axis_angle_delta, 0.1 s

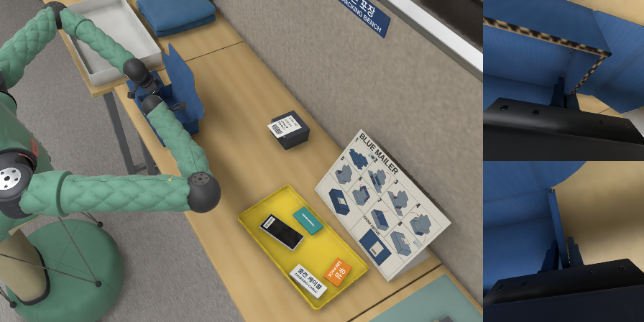R 679 -40 27, 45 -9 -89, 4 -99 12, 18. L 678 200 29, 40 2 -92, -5 100 0, 2. Base. Camera 286 -1200 1421, 30 53 -79, 87 -49 1

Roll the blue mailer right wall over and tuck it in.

right position: 0.1 -0.1 -1.8; rotation: -0.99 -0.11 -0.10 1.6; gripper: 1.3
left position: -0.1 -0.1 0.0; rotation: -0.18 -0.51 -0.84 0.5; gripper: 0.0
base: 0.0 0.0 0.0
